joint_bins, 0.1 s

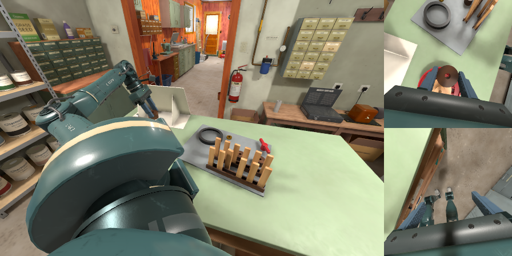R joints 131 42 -125 120 -66 73 -115, 379 -171 1079, 0 0 -100, 0 -100 0, 110. L joints 103 120 -86 74 -75 98 -77, 173 684 1064, 36 -25 -90, -56 -83 1, 48. Torso joints 443. Base. Head 63 35. Camera 69 78 1388, 37 72 -58, 89 -46 0

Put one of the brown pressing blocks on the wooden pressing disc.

128 128 128 128 128 128 128 255 127 129 138 117 121 134 131 81 129 128 128 128 128 128
